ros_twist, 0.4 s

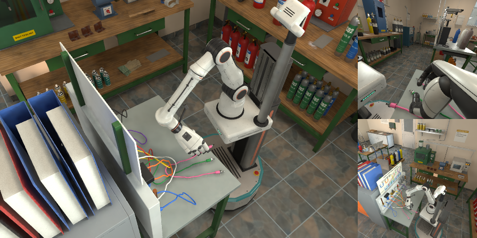R 339 191 107, -49 -1 -87, -22 97 11, 12, tips 24 43 154, 25 90 157, 9 62 105, -14 57 94, -31 55 85. Base. Camera 831 953 1409, -26 -58 -77, -92 39 1

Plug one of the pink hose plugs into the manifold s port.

twist: {linear: {x: -0.061, y: -0.063, z: -0.085}, angular: {x: -0.30, y: 0.11, z: 0.36}}
gripper: {position: 0.011}
thumb: {thumb_x: 0.000, thumb_y: 0.000, thumb_z: 0.000}
index: {index_x: 0.000, index_y: 0.000, index_z: 0.000}
middle: {middle_x: 0.000, middle_y: 0.000, middle_z: 0.000}
ring: {ring_x: 0.000, ring_y: 0.000, ring_z: 0.000}
little: {little_x: 0.000, little_y: 0.000, little_z: 0.000}
cmd_vel: {linear: {x: 0.000, y: 0.000}, angular: {z: 0.000}}
